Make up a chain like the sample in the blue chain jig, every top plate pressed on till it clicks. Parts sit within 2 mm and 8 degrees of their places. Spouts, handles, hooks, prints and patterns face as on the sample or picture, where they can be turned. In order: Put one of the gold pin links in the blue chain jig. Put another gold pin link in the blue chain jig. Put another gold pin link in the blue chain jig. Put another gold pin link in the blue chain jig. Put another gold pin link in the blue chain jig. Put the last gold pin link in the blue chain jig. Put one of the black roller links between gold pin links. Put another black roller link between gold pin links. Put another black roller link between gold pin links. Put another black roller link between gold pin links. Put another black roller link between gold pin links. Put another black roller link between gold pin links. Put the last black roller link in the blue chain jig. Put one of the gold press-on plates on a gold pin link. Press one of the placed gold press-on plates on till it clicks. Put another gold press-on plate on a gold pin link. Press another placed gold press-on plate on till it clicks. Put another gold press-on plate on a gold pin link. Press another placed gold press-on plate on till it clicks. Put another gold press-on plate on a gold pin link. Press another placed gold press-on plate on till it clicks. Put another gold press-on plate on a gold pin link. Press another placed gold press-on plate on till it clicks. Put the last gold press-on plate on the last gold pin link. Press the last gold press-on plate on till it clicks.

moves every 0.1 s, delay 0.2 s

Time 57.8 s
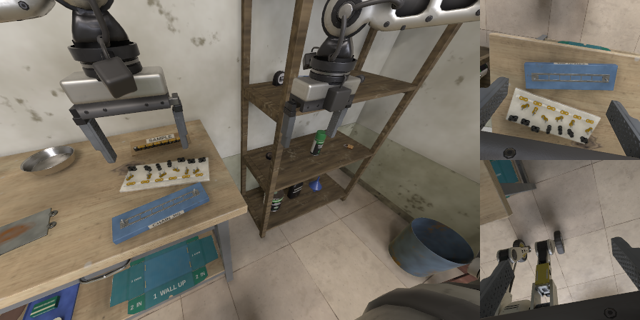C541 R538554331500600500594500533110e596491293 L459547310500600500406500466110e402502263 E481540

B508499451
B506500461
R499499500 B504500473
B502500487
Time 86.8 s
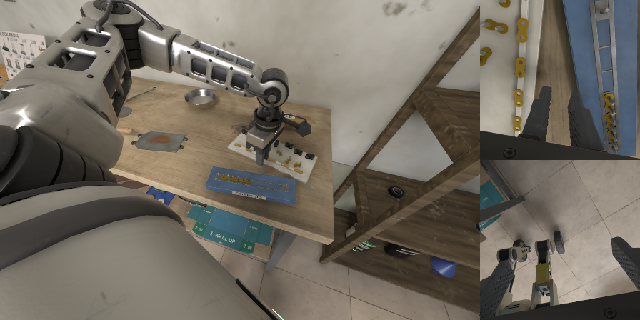C548 R606550252500600500578500438110e604488180 L517593336500600500438500421020e448518340 E539548

L526509528501519500500
L519508521501517499500
L512506513500515499500e512501499
L505503506500509500500e507498499
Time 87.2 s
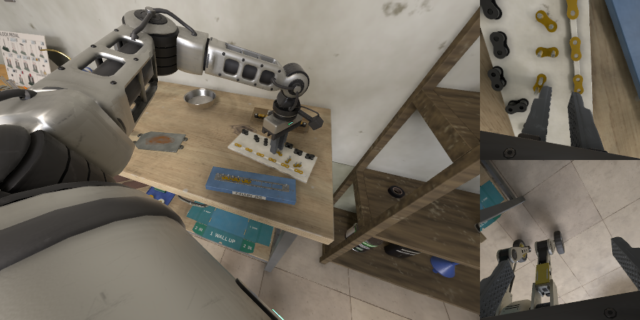C548 R606550252500600500578500438110e604488180 L530596350499600500419499441020e461522341 E539548

L501501502501503500500e501500500
hold
hold
L500507499500499500500
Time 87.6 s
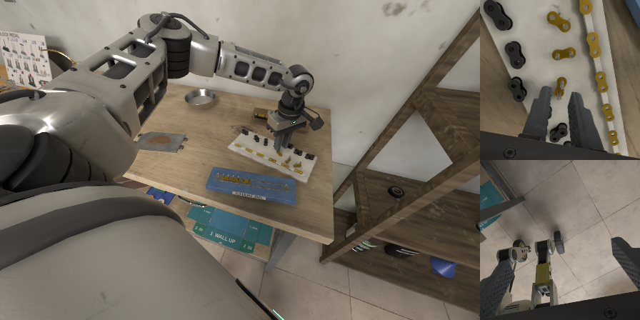C548 R606551252500600500578500438110e604488180 L533598353500600500411500454020e465523341 E539548

L500513499
L500513500
L500508500
L500504500
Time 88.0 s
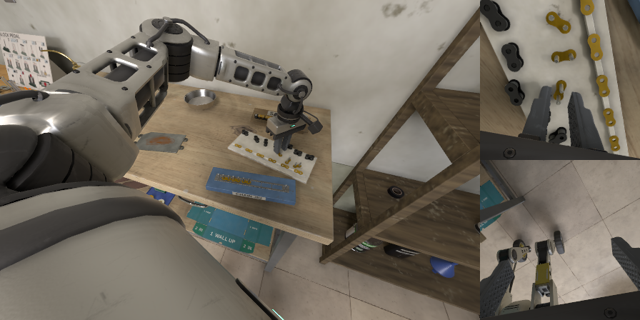C548 R606551252500600500578500438110e604488180 L533601353500600500412500453020e465525341 E539548

hold
hold
L500500500500500500480
hold
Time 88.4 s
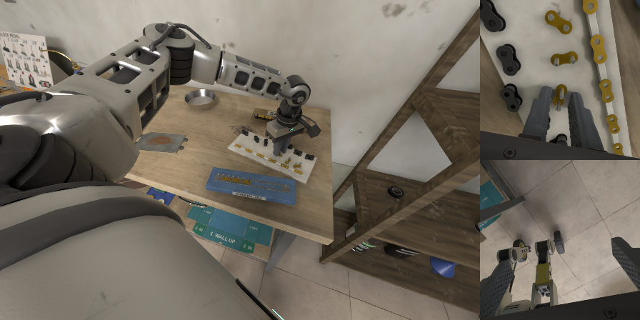C548 R606551252500600500578500438110e604488180 L533604353500600500412500453020e466526341 E539548

hold
hold
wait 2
L500491500500495500500
L499482499500490500500
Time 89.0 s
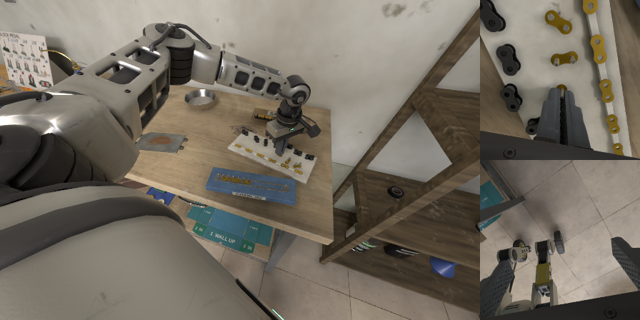C548 R606551252500600500578500438110e604488180 L533604353500600500412500453003e466526341 E539548

L497479496500488500500
L494481490500487500500
L488485482500485500500
L482489474500484500500
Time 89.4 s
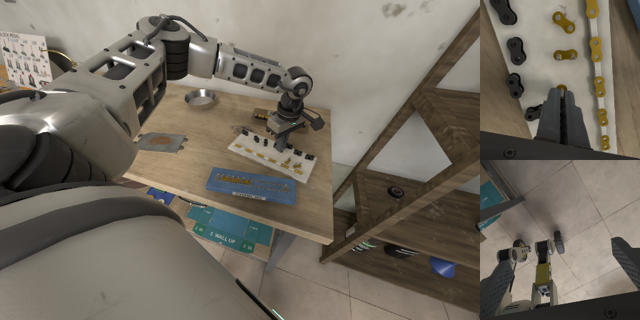C548 R606551252500600500578500438110e604488180 L533598352500600500418500442003e464523341 E539548

L478494468499484500500
L477497466499484500500e480491498
L476500465500483501500e481493498
L476502465500483501500e483497498
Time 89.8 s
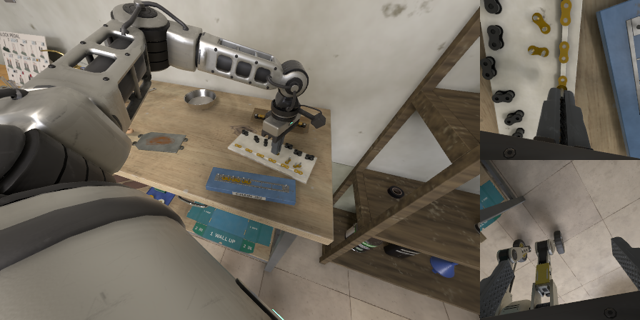C548 R606551252500600500578500438110e604488180 L526592342501600500434501425003e456519341 E539548

L478504467499484500500
L481506471499484500500
L486506479500485500500
L491507487500486500500
